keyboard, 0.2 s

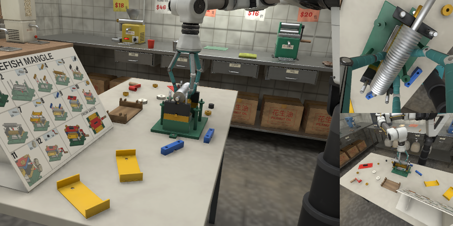R 72 286 1023, 0 100 -2, 96 0 -28, 53, tips 0 -27 203, 32 16 200, -30 18 199. Base. Camera 413, 2 34 94, 100 -6 0

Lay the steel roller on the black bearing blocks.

> f9 x15
